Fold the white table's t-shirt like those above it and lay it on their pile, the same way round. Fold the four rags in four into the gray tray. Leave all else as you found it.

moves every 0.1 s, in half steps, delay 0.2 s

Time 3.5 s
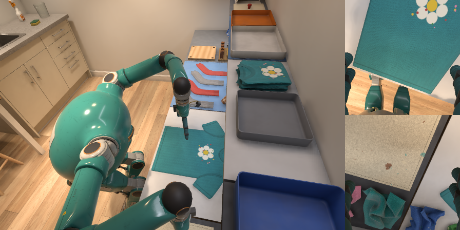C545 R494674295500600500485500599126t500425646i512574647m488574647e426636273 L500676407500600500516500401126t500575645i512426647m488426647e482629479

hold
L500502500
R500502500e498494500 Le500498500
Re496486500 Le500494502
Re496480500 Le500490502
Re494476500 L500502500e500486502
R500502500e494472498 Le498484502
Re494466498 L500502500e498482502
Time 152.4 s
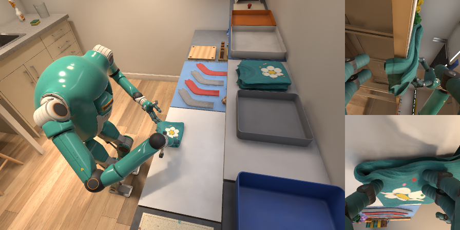C545 R478712411513578561402500520052t500465645i512534647m488534646e407683341 L461721464568511427514401498087t500552645i512448646m488449646e373692560

Le500504496
hold
L500500500500500500500
hold
hold
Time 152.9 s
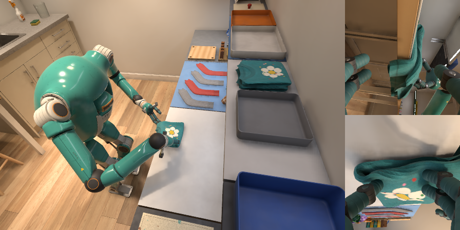C545 R478712411513578561402500520052t500465645i512534646m488534646e407684341 L461722463569509428510401498087t500552645i512448646m488449646e373694557

hold
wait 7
L504500498500498500500
L508500496
L510498493500498500500
L515496489500498500500
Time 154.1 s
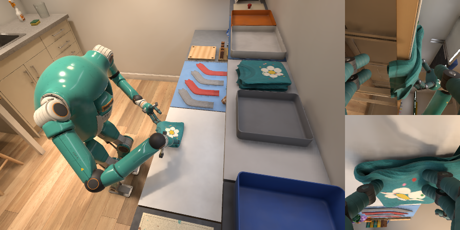C545 R478712411513578561402500520052t500465645i512534646m488534646e407684341 L462722463570509429510401498087t500552645i512448646m488449646e373695556

L517496487500496500500
Ri500502501 L519498487500496500500
L517498485500496500500
L515498483502496500500
L511498483502494500500
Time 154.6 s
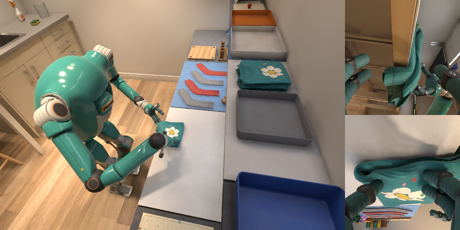C545 R478712411513578561402500521052t500465645i512534647m488534646e407684341 L466721460571508431510401498087t500552645i512448646m488449646e372698552

L509496484
L503498484
L501500482500498500500
Ri500502500 L499500478
L499498474
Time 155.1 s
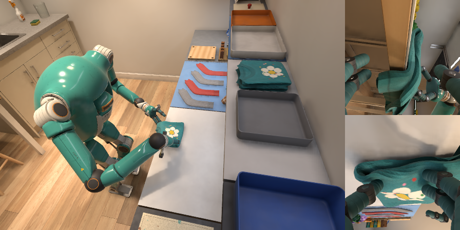C545 R478711411513578561402500520052t500465645i512534647m488534646e407684341 L468721455574509433510401498087t500552645i512448646m488449646e370703543

L498498472
L497500474
L497500478
L497498480
L499496486
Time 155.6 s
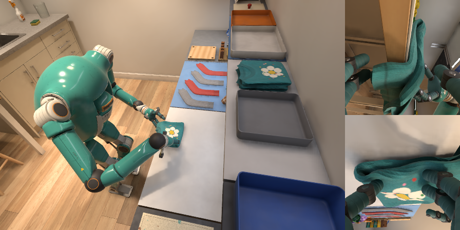C545 R478712411513578561402500520052t500465645i512534647m488534646e407684341 L468720448574509434510401498087t500552645i512448646m488449646e368706535

L499494490e491502481
L500486494e487502481
L498480498e485502483
L494482500e485500489
L490486501
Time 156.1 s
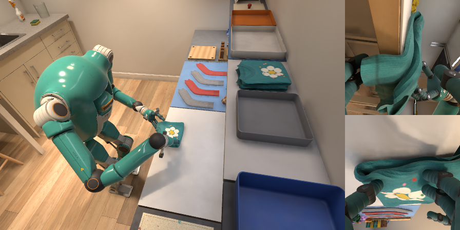C545 R478712411513578561402500520052t500465645i512535647m488534646e407683341 L468718445574509433510400498087t500552645i512448646m488449646e366707530

L484490503
L480494505
L480492505
L482490505
L482486503
